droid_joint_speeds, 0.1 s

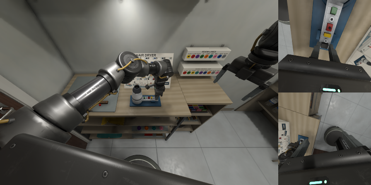R joints 141 35 -133 110 -68 34 -157, 485 -310 341, 0 0 -100, -73 -69 0, 110. L joints 90 -15 -124 46 -64 23 -101, 601 -19 55, 0 0 -100, 98 22 0, 28. Torso joints 748. Base. Camera 126 16 640, 64 14 -76, 21 -98 0

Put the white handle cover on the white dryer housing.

[0.00, 0.00, 0.00, 0.00, 0.00, 0.00, 0.01, 0.00, 0.18, 0.13, 0.12, 0.23, -0.09, -0.01, 0.03, 0.67, 0.000, 0.000, 0.000, 0.00]
